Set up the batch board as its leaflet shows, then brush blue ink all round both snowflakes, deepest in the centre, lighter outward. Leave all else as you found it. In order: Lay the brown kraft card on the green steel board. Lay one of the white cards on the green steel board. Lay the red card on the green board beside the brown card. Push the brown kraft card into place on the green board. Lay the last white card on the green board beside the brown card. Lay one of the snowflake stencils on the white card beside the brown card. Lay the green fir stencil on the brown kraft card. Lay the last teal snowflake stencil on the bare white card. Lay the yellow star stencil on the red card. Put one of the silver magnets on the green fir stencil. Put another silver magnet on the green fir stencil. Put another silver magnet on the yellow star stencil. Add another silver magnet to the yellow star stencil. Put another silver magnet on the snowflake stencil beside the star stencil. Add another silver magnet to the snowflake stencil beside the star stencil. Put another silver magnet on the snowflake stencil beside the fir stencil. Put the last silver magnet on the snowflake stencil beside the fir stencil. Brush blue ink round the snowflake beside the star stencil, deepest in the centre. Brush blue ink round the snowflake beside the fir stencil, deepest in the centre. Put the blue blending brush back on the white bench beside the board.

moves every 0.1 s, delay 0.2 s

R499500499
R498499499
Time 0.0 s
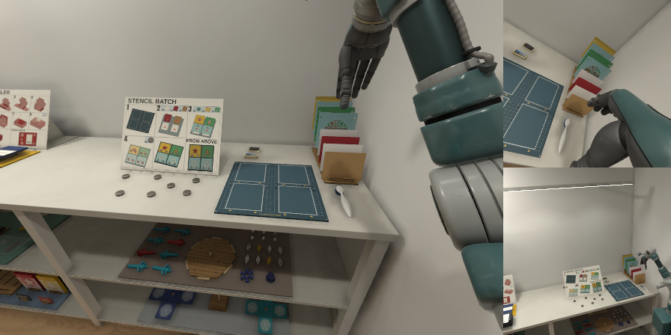C528 R550518363500600499532501595096t515488623i521606624m504606625r487607622l472604602e567532292 E519528

R498496499e500497500
R498492499e500493500
R499489499e500489500
R499486499e500487500
R499482499e500483500
R498478499e499479500
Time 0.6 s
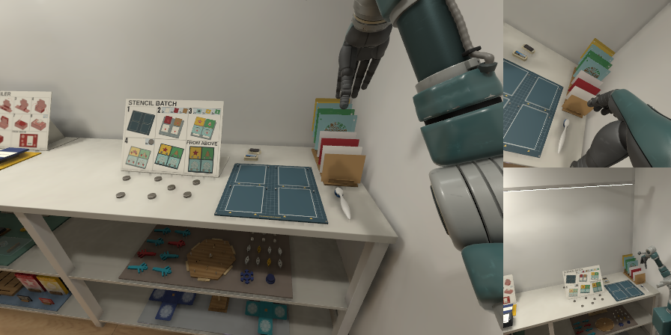C528 R550518363500600499532501595096t515488623i521606624m504606625r487607622l472604602e567532292 E519528

R498476499e498477500
R498473499e497474499
R499474499e498475499
R499476499e499476500
R498477500e499477500
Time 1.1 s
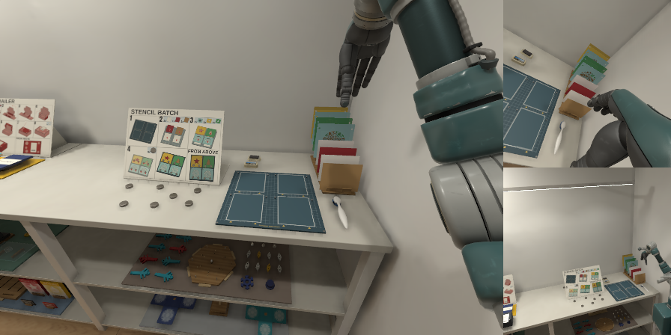C528 R550517363500600499532501595096t515488623i521606624m504606625r487607622l472604602e566531292 E519528

R498478500e500478500
R498478499e500478500
R499479499e500480501
R499476499e499477500
R498477499e500478500
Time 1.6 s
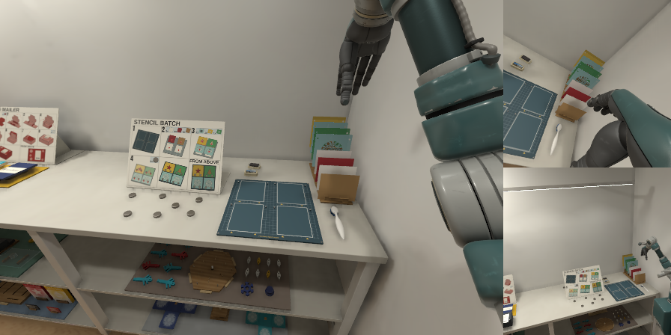C528 R550516363500600499532501595096t515488623i521606624m504606625r487607622l472604602e566530292 E519528

R498476499e500477500
R498477499e500477500
R499477499e499477500
R498478499e499479500
R498479499e500479501
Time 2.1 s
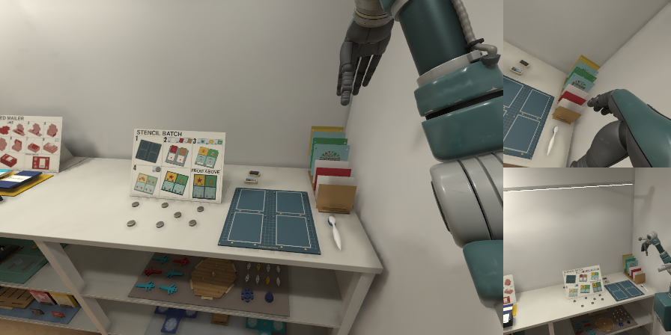C528 R550516363500600499532501595096t515488623i521606624m504606625r487607622l472604602e566530292 E519528

R498477499e500477500
R499477499e500477500
R499477499e499478500
R498478499e499479501
R498477499e499478500
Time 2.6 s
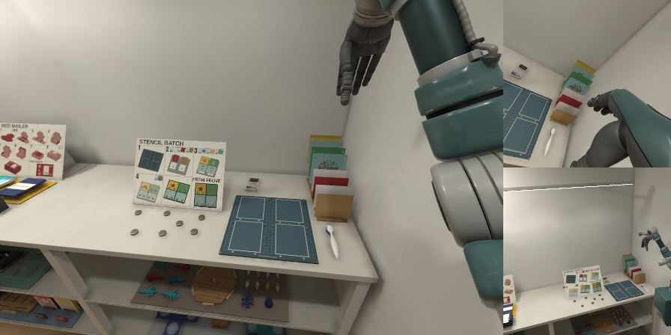C528 R550516363500600499532501595096t515488623i521606624m504606625r487607622l472604602e566529292 E519528

R498477499e500477500
R498478499e500478500
R498479499e500479501
R498477499e500478500
R498476499e500476500
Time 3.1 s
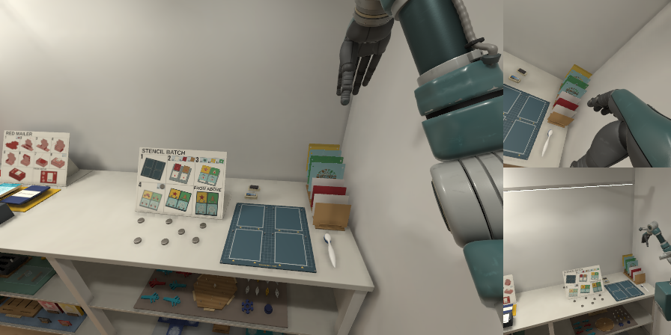C528 R550516363500600499532501595096t515488623i521606624m504606625r487607622l472604602e566530292 E519528

R498475498e499476500
R499476498e499477500
R498477499e499477500
R498478499e499478500
R498480499e500480501
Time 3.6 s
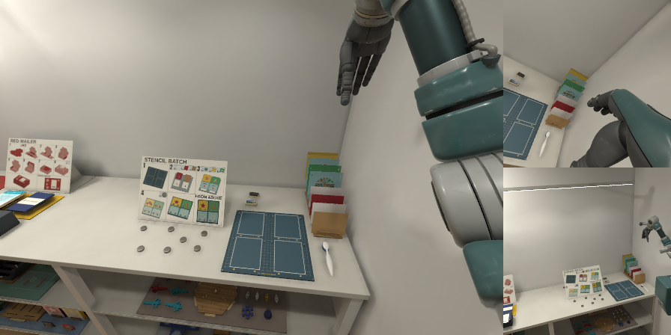C528 R550516363500600499532501595096t515488623i521606624m504606625r487607622l472604602e566530292 E519528

R498479499e500479501
R498476499e499477500
R498476499e499476500
R498477499e499477500
R498478499e500478500
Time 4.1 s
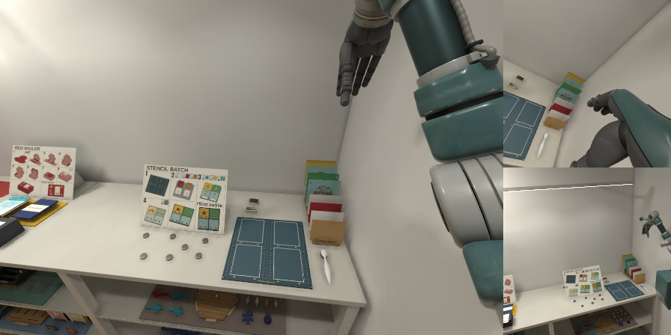C528 R550516363500600499532501595096t515488623i521606624m504606625r487607622l472604602e566531292 E519528

R498478499e500479500
R498479499e501480501
R499481499e502482502
R499484499e502485501
R498488499e501488500
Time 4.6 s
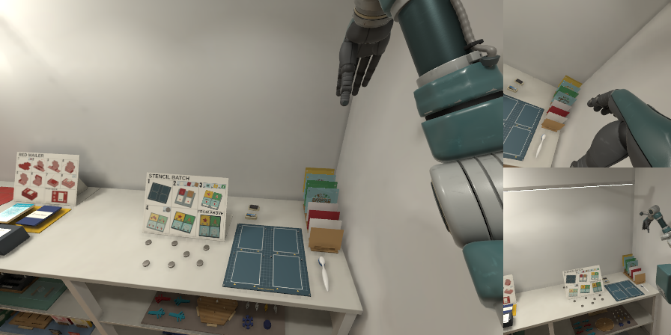C528 R550517363500600499532501595096t515488623i521606624m504606625r487607622l472604602e566531292 E519528

R498492498e500492500
R498495498
hold
hold
hold
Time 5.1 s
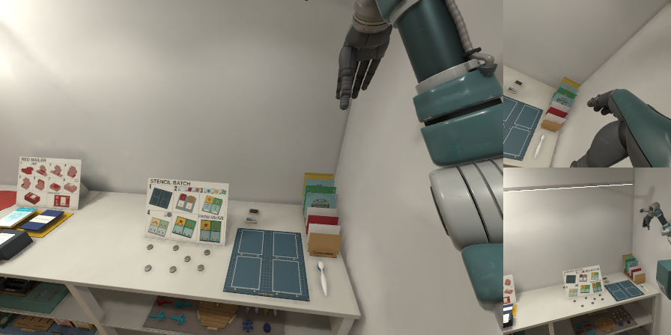C528 R550518363500600499532501595096t515488623i521606624m504606625r487607622l472604602e567533292 E519528

hold
B501500505
B503499512
B506499522
B509498531
B511498539
B513497547
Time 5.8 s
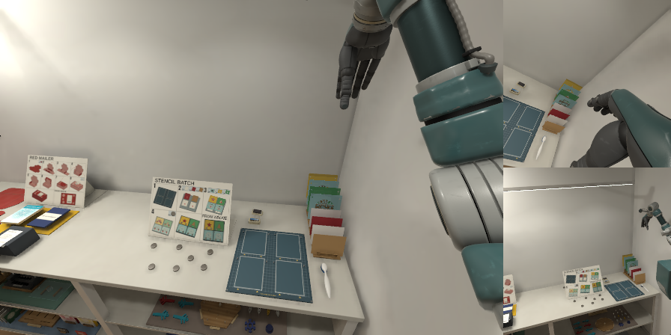C528 R550518363500600499532501595096t515488623i521606624m504606625r487607622l472604602e566532294 E519528

R498499499 B515497554
B517497562
B519497568
B520497573
B521497578
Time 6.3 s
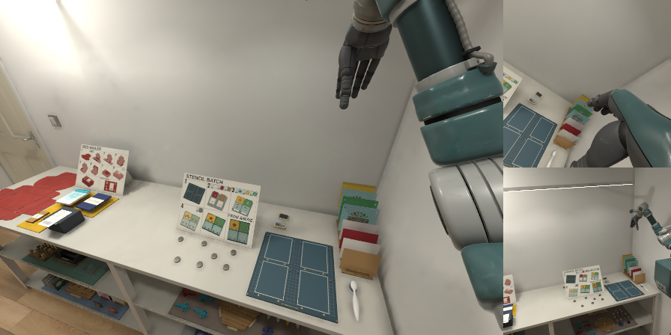C528 R550518363500600499532501595096t515488623i521606624m504606625r487607622l472604602e566532293 E519528

B522496582
B524496586
B524496588
B525497589
B525496589
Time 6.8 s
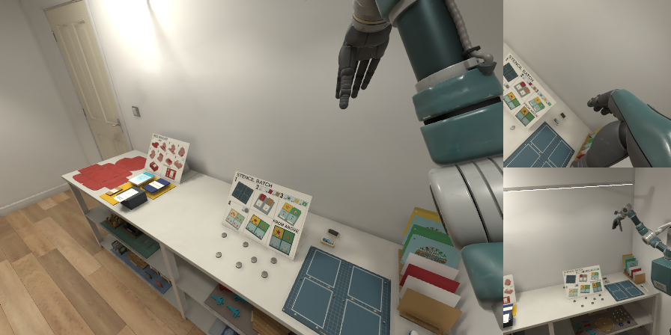C528 R550518363500600499532501595096t515488623i521606624m504606625r487607622l472604602e566532292 E519528

B525496589
B524496588
B523497586
B523497583
B522497579
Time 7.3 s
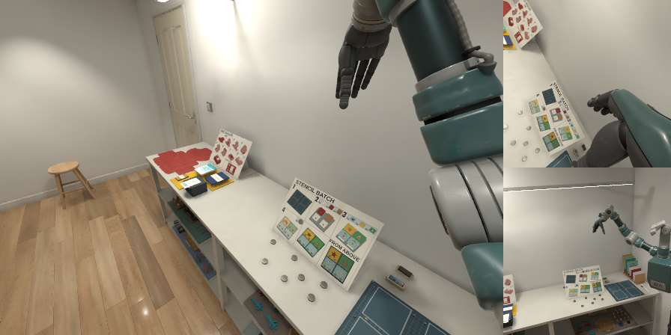C528 R550518363500600499532501595096t515488623i521606624m504606625r487607622l472604602e564532295 E519528

B520496574
B518497568
B517497562
B515497556
B513497549
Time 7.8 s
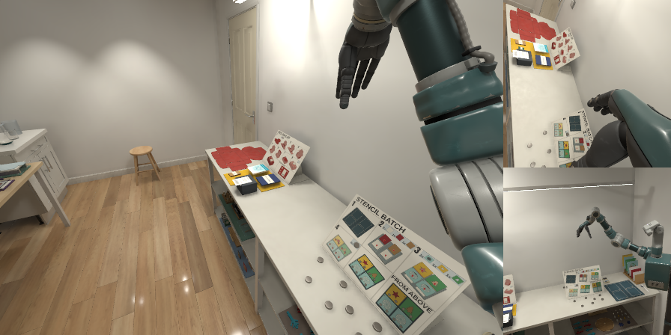C528 R550518363500600499532501595096t515488623i521606624m504606625r487607622l472604602e566532292 E519528

B511498540
B509498531
B506499523
B504499515
hold
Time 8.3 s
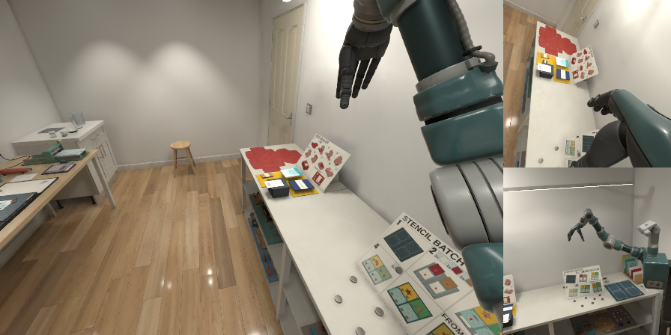C528 R550518363500600499532501595096t515488623i521606624m504606625r487607622l472604602e566532292 E519528

hold
hold
hold
hold
hold
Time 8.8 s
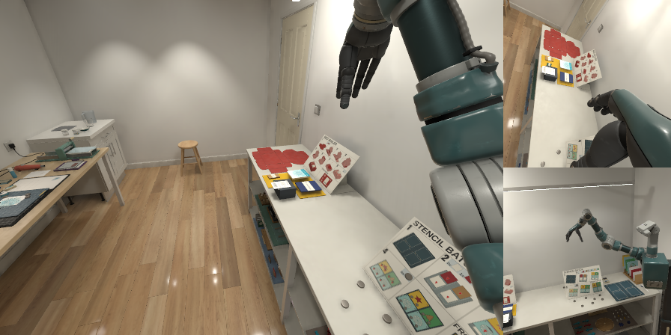C528 R550518363500600499532501595096t515488623i521606624m504606625r487607622l472604602e566532292 E519528

hold
hold
hold
E493502
E475506
E447512
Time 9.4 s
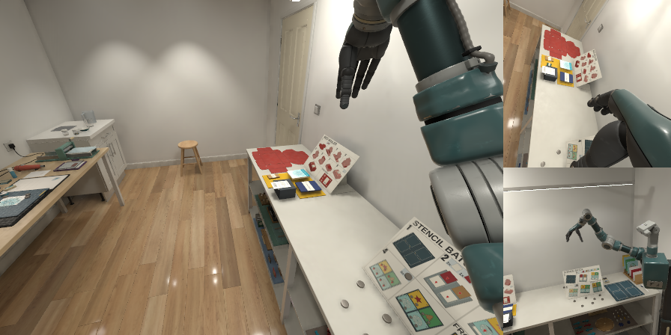C528 R550518363500600499532501595096t515488623i521606624m504606625r487607622l472604602e566532292 E519528

E416520
E386527
E360533
E341537
E329540
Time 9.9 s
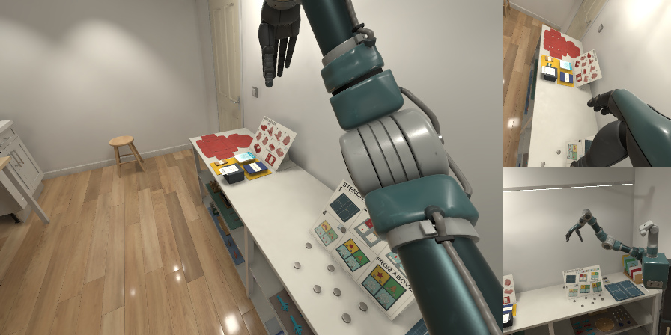C532 R511516371500600499505501600096t515488623i521606624m504606625r487607622l472604602e546531308 E503532

E325541
E330540
E342537
E362532
E388526
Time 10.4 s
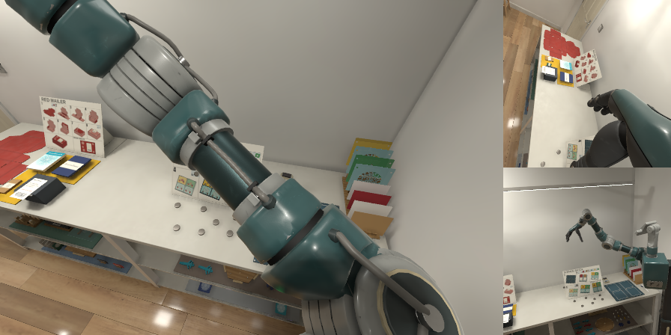C545 R394512323501600500423501564096t515488623i521606624m504606625r487607622l472604602e465526313 E450545

E419519
hold
hold
hold
hold
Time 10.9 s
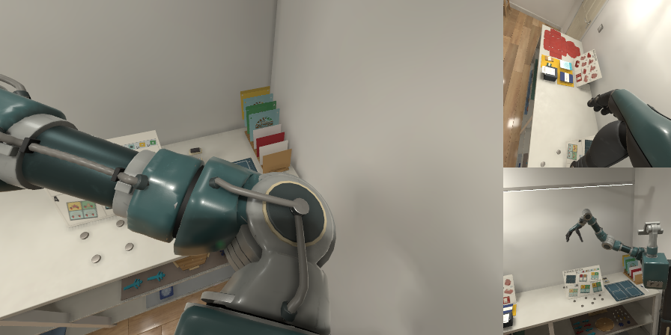C551 R363510262501600500402501520096t515488623i521606624m504606625r487607622l472604602e431524287 E421551

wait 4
Rr500498500
Ri501500500m501500500r500475500l501490505
Ri502500500m502500500r501445484l504460505
Ri502500500r502441459l507438483
Rr502462446l506448456
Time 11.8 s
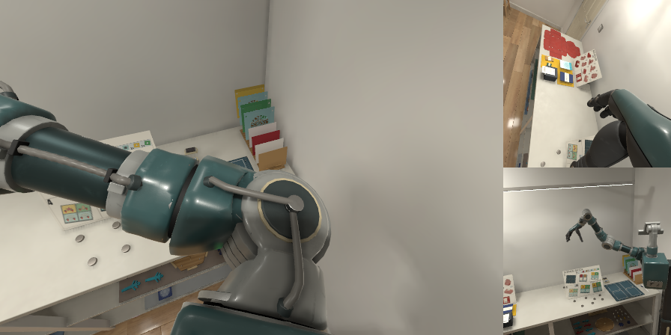C551 R363510259501600500402501518096t515488623i522605624m504606625r487590622l472598606e430524286 E420551

Rr501488462l503476456
Rl500498474
Rl500501494
Rr501500499l501500498
R503500496l501500498 B501498500
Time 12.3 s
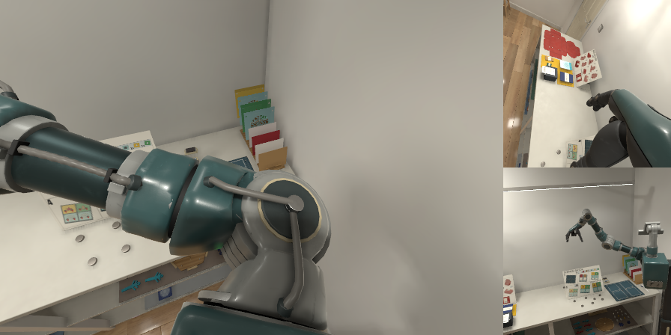C551 R363510260501600500402501518096t515488623i523606624m506606625r489540567l478539562e430524286 E420551

R504500494 B503495501
R505500492e501498501 B505492503
R506500493500501500500e502496503 B507490504
R507499492e502495503 B508489504
R508499491500501500500e502496503 B508489503
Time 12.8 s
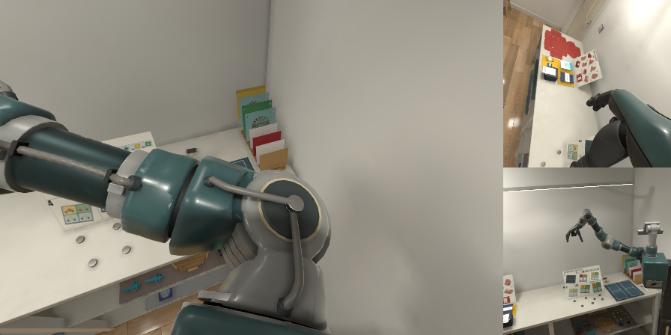C551 R364510258501600500402501518096t515488623i523606624m506606625r490540566l479539560e430524286 E420551

R507499490e502496502 B507490503
R506500491e502497502 B506492503
R505499493 B504494502
hold
R502499497
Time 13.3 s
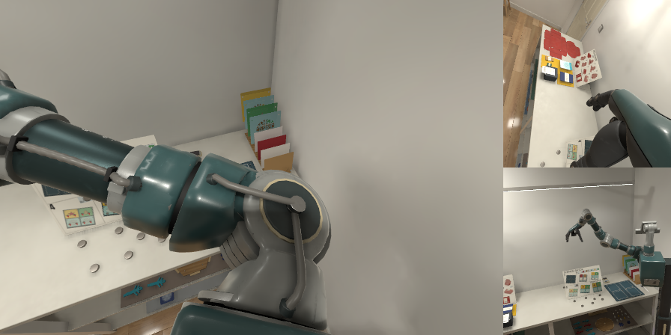C551 R366510254501600500402501520096t515488623i523606624m506606625r490540566l479539560e432522287 E420551

hold
hold
hold
hold
R501499499
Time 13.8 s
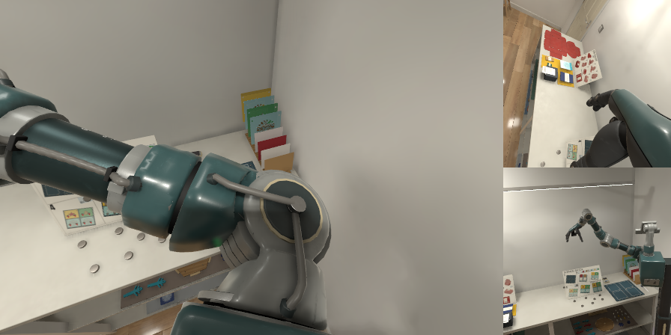C551 R367510254501600500402501519096t515488623i523606624m506606625r490540566l479539560e431522287 E420551

hold
Re502500496
Re504501493
Re506501490
Re507500489
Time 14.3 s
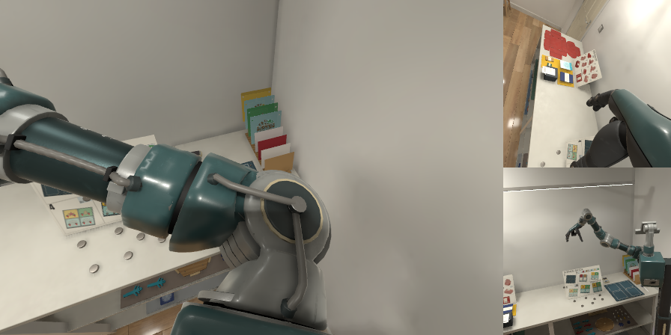C551 R367509254501600500402501520096t515488623i523606624m506606625r490540566l479539560e432521287 E420551

Re508500489
Re508500489
R502500498e507501490
Re504501493
hold
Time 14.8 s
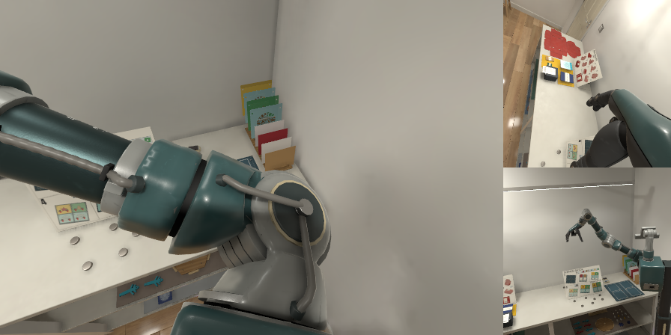C551 R366499254501600500402501519096t515488623i523606624m506606625r490540566l479539560e435511282 E420551

hold
hold
hold
hold
R502495498e500495499
R502487498e500487499
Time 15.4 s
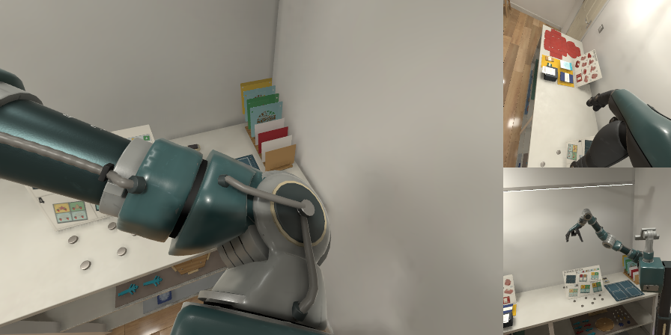C551 R367497254501600500402501519096t515488623i523606624m506606625r490540566l479539560e436510281 E420551

R502478498e501478498
R502473498e503473496
R501472498e503472495
R501475498e501475497
R501477498e500478499
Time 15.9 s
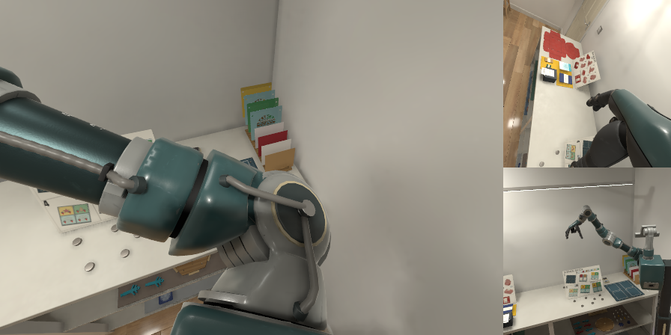C551 R367496254501600500402501520096t515488623i523606624m506606625r490540566l479539560e437508280 E420551

R501480499e498481502
R501486499e496487505
hold
hold
R502500498
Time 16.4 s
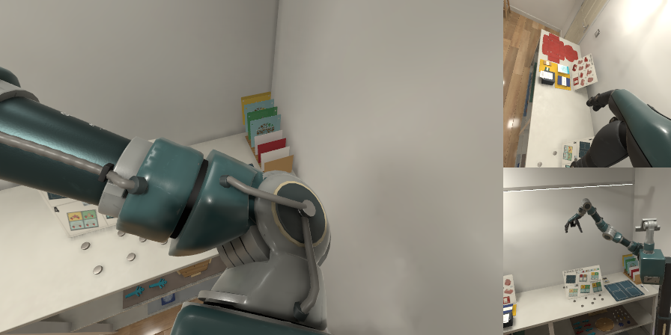C551 R367497254501600500402501520096t515488623i523606624m506606625r490540566l479539560e437509280 E420551

hold
hold
hold
B504500496
B511501486
